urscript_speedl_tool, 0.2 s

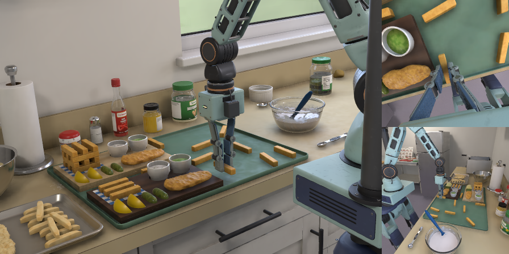R 53 493 1189, 0 100 0, 84 0 54, 15. Base. Camera 541, -2 32 95, 100 6 0

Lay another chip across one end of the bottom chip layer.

speedl(in_tool([0.035, -0.116, -0.128, 0.00, 0.00, -0.02]), a=5)
rq_move(230)
set_base([0.000, 0.000, 0.00])
